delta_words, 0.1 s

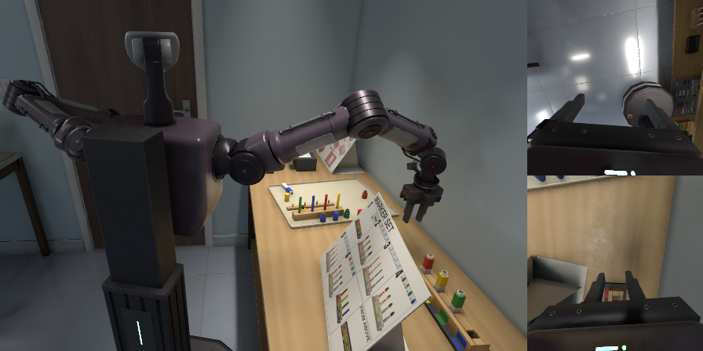R 494 545 899, -2 99 11, 98 0 21, 36. L -570 612 1213, 0 100 0, 99 0 -17, 110. Base. Camera 706, 1 41 91, 100 -2 0

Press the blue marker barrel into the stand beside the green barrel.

R left 17 up 4 away 54 tipaway 10 ccw 2 tipleft 2 L right 0 B500500500
